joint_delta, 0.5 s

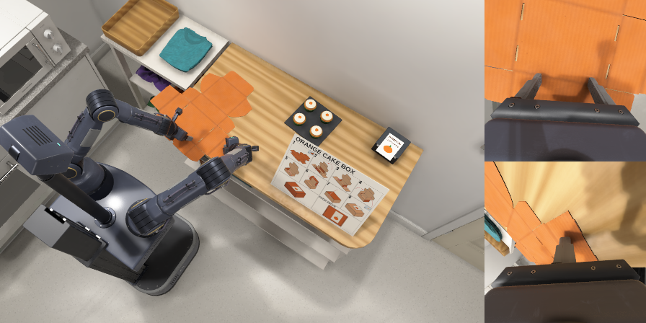R joints 20 46 1 91 30 40 -4, 540 -221 17, 22 58 -79, -58 -57 -58, 0. L joints -43 55 -19 106 -51 15 74, 484 -7 17, 39 -3 -92, -7 -100 0, 90. Torso joints 571. Base. Camera -43 -704 1671, 31 21 -93, 55 -83 0

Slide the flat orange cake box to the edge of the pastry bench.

R490504501506502489507500 L456507458532505475554500 B500500500
